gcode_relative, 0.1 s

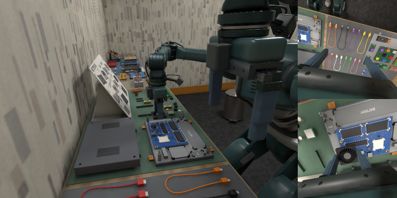R 444 -87 75, 0 -1 -100, -1 100 -1, 53. L 398 325 266, 0 0 -100, 0 100 0, 110. Base. Camera 570 576 407, -12 -92 -37, -99 15 -5

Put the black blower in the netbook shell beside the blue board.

T1 G91 G1 X-3.3 Y22.7 Z-0.7 A0.0 B0.0 C0.0 S48.9
